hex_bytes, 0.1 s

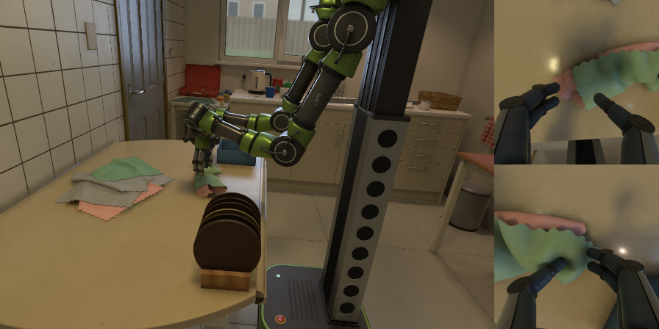R -146 532 1331, 0 100 0, -22 0 98, 30, tips 0 -24 146, 12 23 147, -12 23 146. L -146 463 1122, 0 100 0, 24 0 97, 50, tips 0 34 145, 12 -33 146, -12 -33 146. Base. Camera 1342, 2 36 93, 100 -6 0

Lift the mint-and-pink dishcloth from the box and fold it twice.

82C7F77F0800800800BD08008008008008008008008008008008008008008008009A2800800800800800800800800800800800800
